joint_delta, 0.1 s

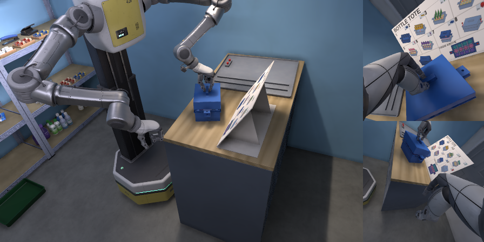R joints 35 72 -54 108 94 -44 -39, 550 -327 957, 0 0 -100, 34 94 0, 31, tips 13 18 134, 16 83 135, 7 47 80, -11 44 71. L joints 79 39 -115 127 38 -92 154, 517 122 967, 1 1 -100, -82 -57 -2, 1, tips 16 -37 134, 17 -61 136, 7 -49 68, -11 -46 60. Torso joints 885. Base. Camera 1211 -821 1700, -54 56 -62, 77 63 -11

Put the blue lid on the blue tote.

Rt500500500m500500500r500500500 L494494498494495494507499t503475489i505526488m500500500r500501501 B500500500
